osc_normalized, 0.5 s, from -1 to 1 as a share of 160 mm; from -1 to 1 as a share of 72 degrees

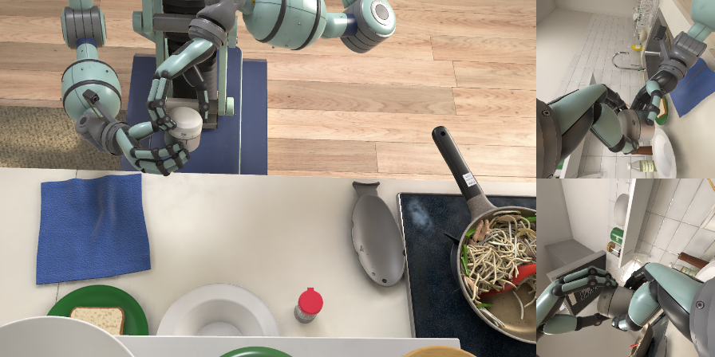R 612 34 231, -13 93 35, 95 1 33, 55, tips 17 13 124, 21 83 125, 4 83 126, -12 77 122. L 598 42 262, 77 17 -61, -39 89 -25, 56, tips 15 -11 124, 21 -82 125, 4 -82 125, -12 -76 122. Camera 1122 124 1112, -44 7 -90, 0 100 7

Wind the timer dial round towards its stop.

[0.000, 0.000, 0.000, 0.000, 0.000, 0.000, 0.17, 0.000, 0.000, 0.000, 0.000, 0.000, 0.000, 0.000, 0.000, 0.000, 0.000, 0.000, 0.000, -0.002, 0.017, -0.003, 0.149, -0.061, -0.444, 0.14, 0.000, 0.000, 0.000, 0.000, 0.000, 0.000, 0.000, 0.000, 0.000, 0.000, 0.000, 0.000]
